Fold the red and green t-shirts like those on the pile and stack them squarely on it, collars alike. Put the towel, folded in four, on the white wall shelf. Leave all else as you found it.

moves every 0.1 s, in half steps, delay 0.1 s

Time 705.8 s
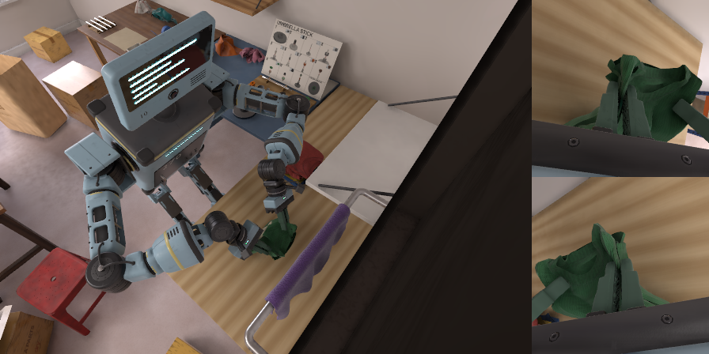C554 R493733345564577497446542427005e388693313 L507733364521577440445458427007e520694470

hold
hold
R486486514 L486486514
R473472529 L470474529
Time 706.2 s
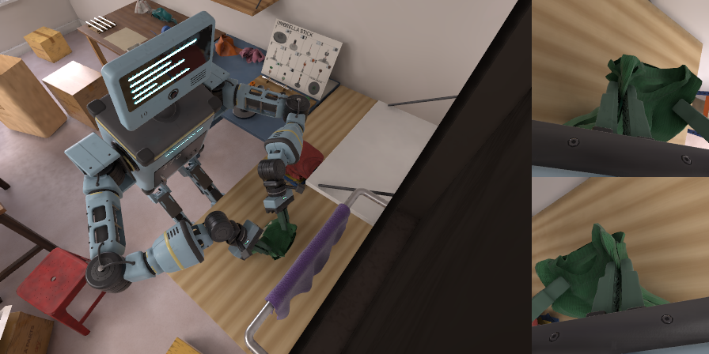C554 R493733345564577497446542427005e388693313 L507733364521577440445458427007e520694470

R466464536 L463468536
R464470538500502500500 L463470536
R466476536e489482494 L464474535
R466476536501500499500 L466478536499498501500
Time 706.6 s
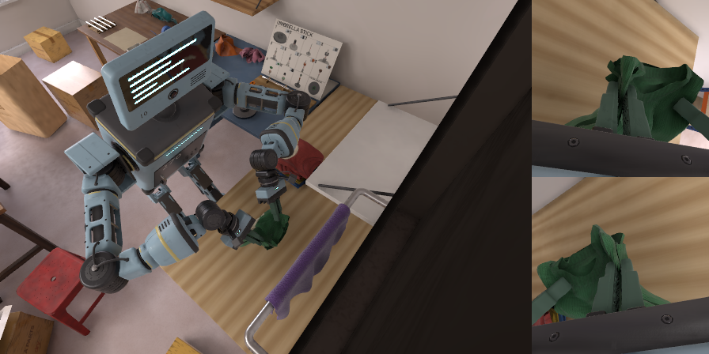C554 R486727352564577497446542427005e386691312 L499727371521577440445458428007e521692474

R464478538503500500500 L464480538499500501500
R463482539503500503500 L463482539501502501500
R464484541503498503500 L463484539503502503500
R464486541 L461486538e503482511
